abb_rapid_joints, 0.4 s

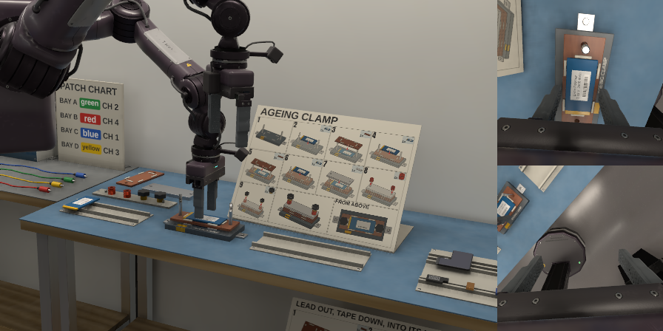R joints -26 136 41 120 -72 36 153, 413 -238 295, 0 0 -100, 0 -100 0, 110. L joints 100 8 -123 87 -59 11 -61, 484 23 52, 0 0 -100, -76 -65 0, 54. Torso joints 732. Base. Camera -67 -1270 549, 44 86 -27, 89 -45 4
T_ROB_R: MoveAbsJ [-26.5,135.5,41.3,120.2,-71.7,36.2,152.8], vmax, fine, tool0;
T_ROB_R: g_MoveTo 110.0;
T_ROB_L: MoveAbsJ [100.0,8.4,-122.7,86.5,-59.1,11.4,-61.0], vmax, fine, tool0;
T_ROB_L: g_MoveTo 54.2;
Set_torso [732.4];
Set_base [0.0,0.0,0.0];

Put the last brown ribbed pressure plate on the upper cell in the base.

T_ROB_R: MoveAbsJ [-26.4,135.7,41.5,120.0,-71.7,36.4,152.8], vmax, fine, tool0;
T_ROB_L: MoveAbsJ [106.0,15.3,-118.9,93.4,-64.5,13.7,-47.1], vmax, fine, tool0;
T_ROB_L: g_MoveTo 70.2;
Set_torso [731.3];
Set_base [-0.3,0.0,0.0];
